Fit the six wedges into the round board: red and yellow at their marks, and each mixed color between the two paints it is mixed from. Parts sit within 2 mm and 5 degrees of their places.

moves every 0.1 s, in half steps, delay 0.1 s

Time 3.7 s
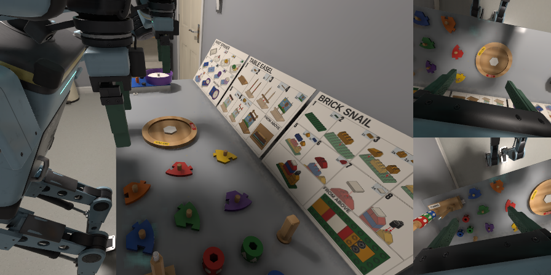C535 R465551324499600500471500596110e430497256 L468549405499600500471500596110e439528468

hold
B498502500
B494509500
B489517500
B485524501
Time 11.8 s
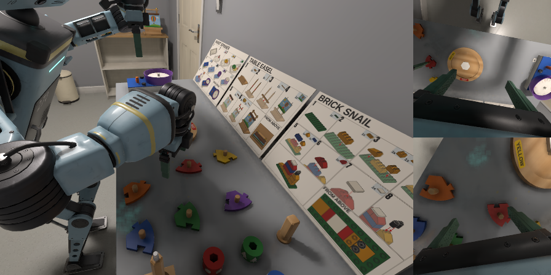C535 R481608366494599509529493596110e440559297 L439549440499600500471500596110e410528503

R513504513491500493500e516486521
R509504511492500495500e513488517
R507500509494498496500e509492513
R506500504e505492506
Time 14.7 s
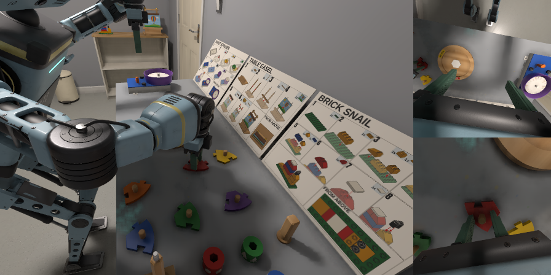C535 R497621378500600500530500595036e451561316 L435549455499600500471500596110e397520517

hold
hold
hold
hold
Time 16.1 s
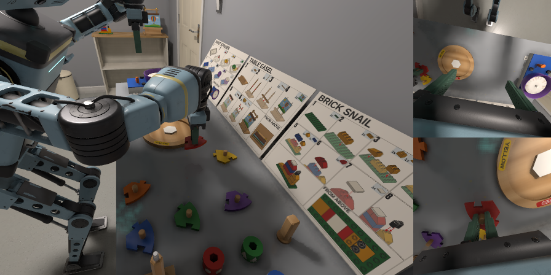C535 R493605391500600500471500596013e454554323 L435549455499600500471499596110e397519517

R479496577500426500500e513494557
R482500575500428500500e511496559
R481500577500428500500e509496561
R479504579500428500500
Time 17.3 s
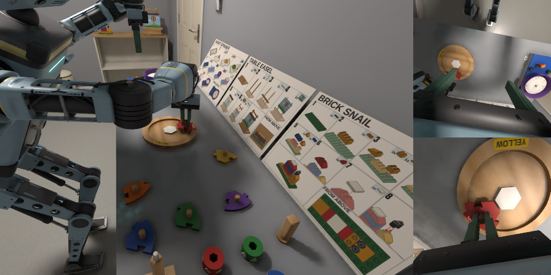C535 R482616432500600499400500502013e457558359 L435548455499600500471499596110e397519517

hold
hold
R498498502
R496500504500498500500
R491502507
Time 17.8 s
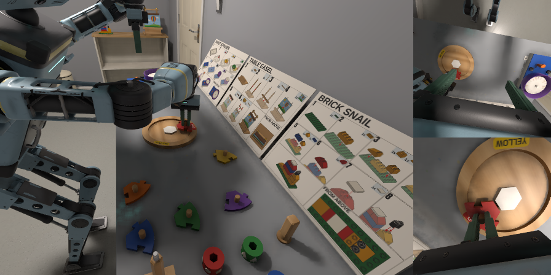C535 R482616432500600500400500502013e457558359 L435549455499600500471499596110e397519517

R494504505
R496508504
R500512500
R500512500
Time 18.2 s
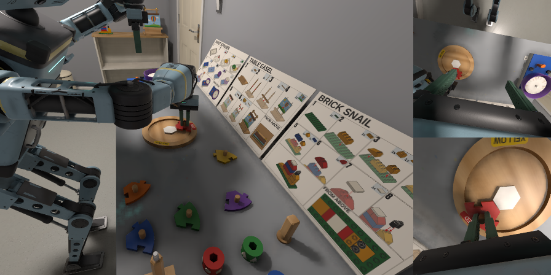C535 R481617433500600500400500501013e457559359 L435549455499600500471500596110e397519517

R500512500
R500510500
R500506500
hold
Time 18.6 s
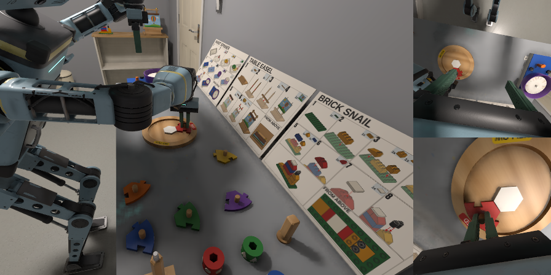C535 R481619433500600500400500501013e457560359 L435549455499600500471499596110e397519517

hold
R500502500500500500515
R500502500500500500513
hold
hold
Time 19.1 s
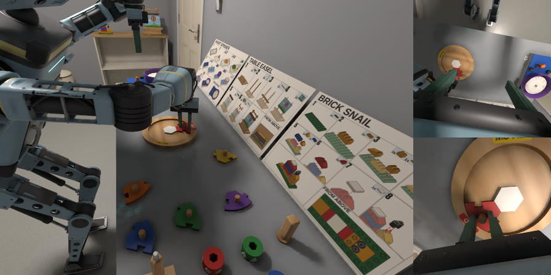C535 R481619433500600500400500501026e457560359 L435549455499600500471499596110e397519517

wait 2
R500478500500498500510
R504454494
R526444474500494500500
R550450450500488500500
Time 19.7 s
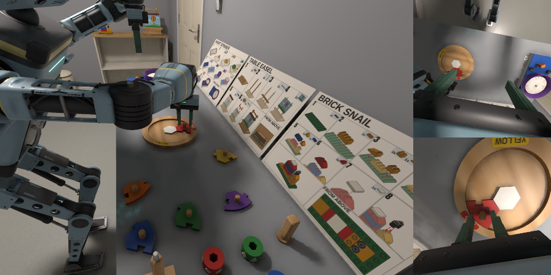C535 R482614432500600500400500500036e457558359 L435549455499600500471500596110e397519517

R566466433500486500500
R572482428500484500500e503484462
R572494428500482500500e501488466
R575498426498482500500
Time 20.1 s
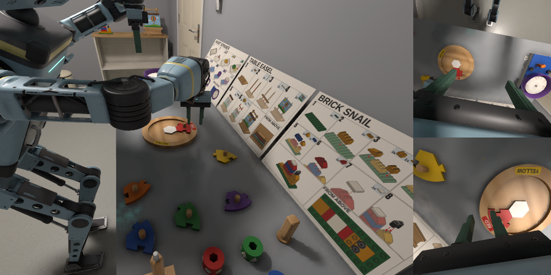C535 R494607420500600500401500490036e458554351 L435549455499600500471500596110e397520517

R575500426498484500500
R573504426500484500500
R572504428500484498500
R570510430500486498500
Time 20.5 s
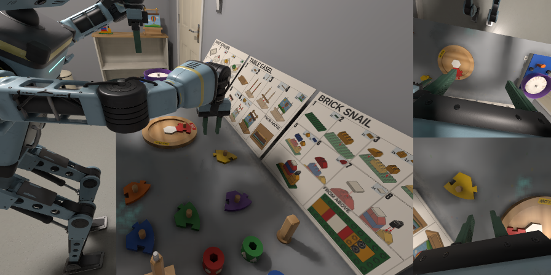C535 R510607404500600500403500477036e458553348 L435549455499600500471500596110e397519517

R557520443498490500500
R540526459498494500500
R522518480
hold
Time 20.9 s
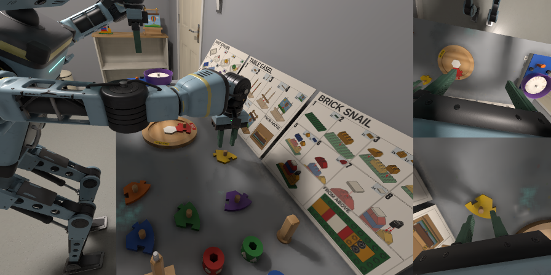C535 R523610392499600500405499470036e458555351 L435549455499600500471499596110e397519517

hold
hold
R497524508
R497546516
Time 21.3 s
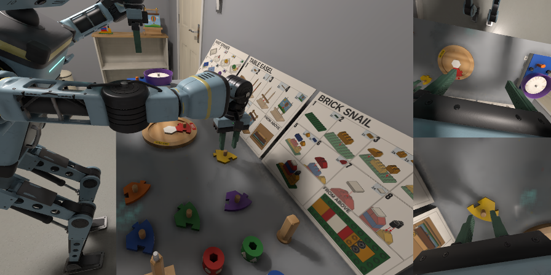C535 R524611391500600500405500469036e458555351 L435549455499600500471499596110e397519517

R497552514
R499540506
R498524500
hold
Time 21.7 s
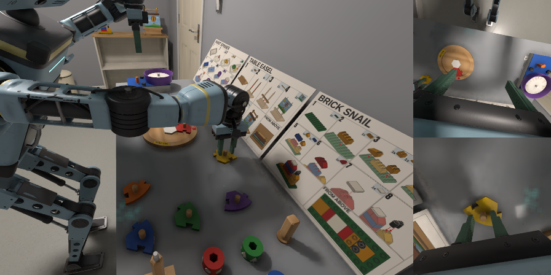C535 R523621393500600500405500470036e457560354 L435549455499600500471500596110e397519517

hold
R500502500500500500464
hold
hold
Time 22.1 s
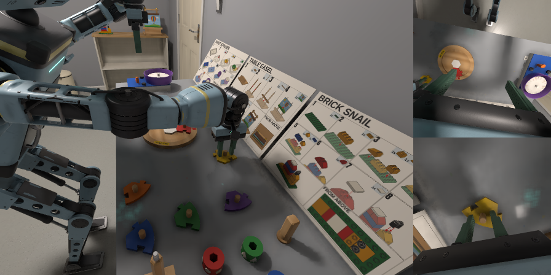C535 R523621393500600500405500470029e457561353 L435549455499600500471500596110e397519517

hold
hold
hold
R500480500500508500500e501484494
R498458500500520498500e505472486
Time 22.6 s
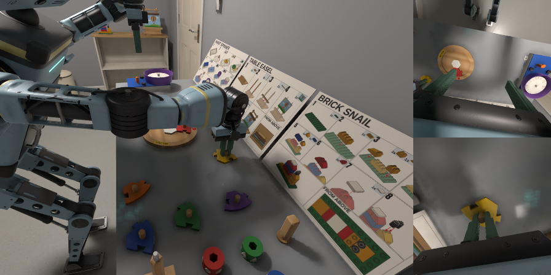C535 R523621393500600500405500470014e457561353 L435549455499600500471500596110e397519517

R488440503500544498500
R471440510502564500500
R459450513502572502500
R450462516500574502500
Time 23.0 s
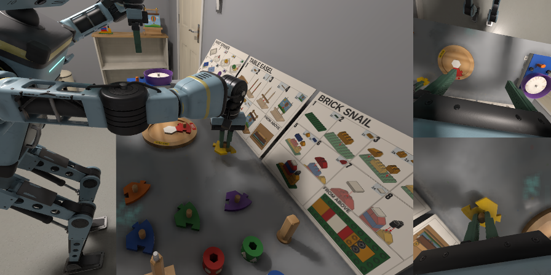C535 R520611394501600500400501499014e458555348 L435549455499600500471500596110e397519517

R446476519500574500500e499486466
R444484519502576500500e499488468
R444492517502576502500
R444496517502576502500
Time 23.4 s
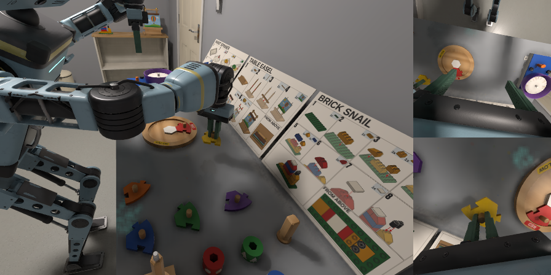C535 R509605398501600500414501552014e457552340 L435549455499600500471500596110e397519517

R444500519500574502500
R444500517500576500500e499500486
R444500517500576500500e497498484
R444500517502574500500e499500488
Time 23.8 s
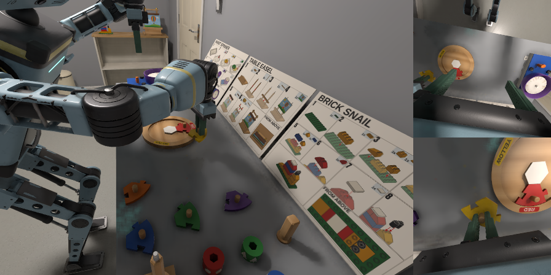C535 R497604401500600499455501589014e457553335 L435549455499600500471500596110e397519517

R444500517502574502500e499502492
R444500519502574502500e499502494
R442502519500576500500e500502500
R440504519500576500500e500504500
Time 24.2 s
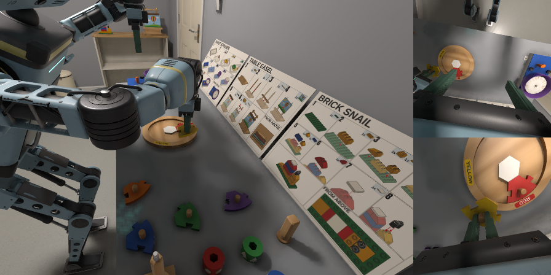C535 R485604405500600500508500600014e456553333 L435548454499600500471500596110e397519517

R440508519502576500500e500506500
R438516521502574502500e500510502
R440532519500568502500e501516508
R450544516500556500500
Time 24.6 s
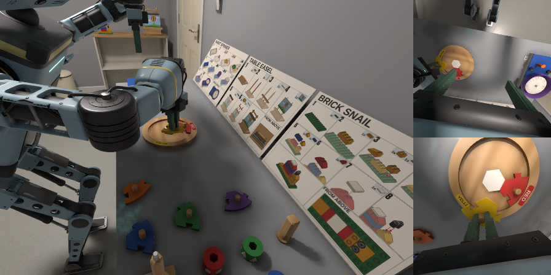C535 R472606409500600500560500580014e456554333 L435549455499600500471499596110e397519517

R469546509500534500500
R490536503
R500522500
R502508500
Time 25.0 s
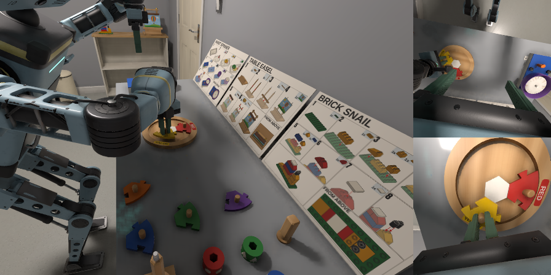C535 R464615411500600500579500561014e456559334 L435549455499600500471499596110e397520517

hold
hold
R498500498500502500500
R496500496
R497504494
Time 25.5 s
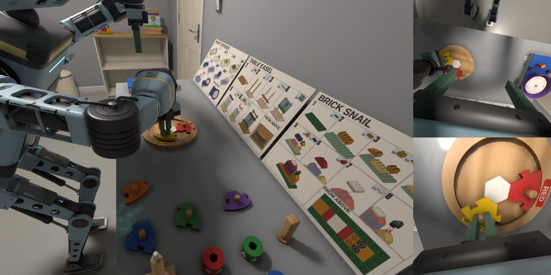C535 R465616411500600500579500561014e456559334 L435549455499600500471499596110e397520517

R498508496
R500510500
R500512500
R500512500
